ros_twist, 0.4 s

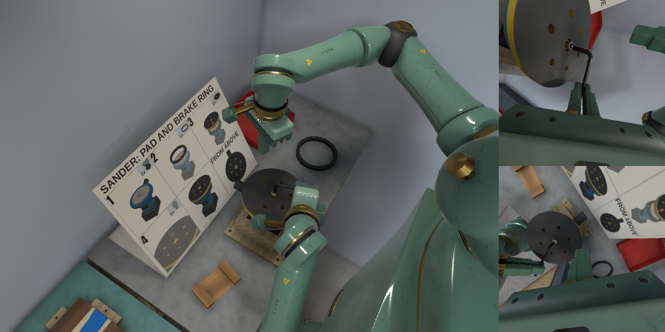R 436 -194 1135, 0 0 -100, 90 -43 0, 0. L 315 -172 1090, 30 -82 -48, 19 -45 87, 5. Base. Camera 209 309 1810, 27 -53 -81, -85 -52 6

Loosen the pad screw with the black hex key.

right_twist: {linear: {x: 0.000, y: 0.000, z: 0.000}, angular: {x: 0.00, y: 0.00, z: 0.00}}
right_gripper: {position: 0.001}
left_twist: {linear: {x: 0.006, y: 0.007, z: 0.043}, angular: {x: 0.08, y: 0.14, z: 0.01}}
left_gripper: {position: 0.000}
cmd_vel: {linear: {x: 0.000, y: 0.000}, angular: {z: 0.000}}
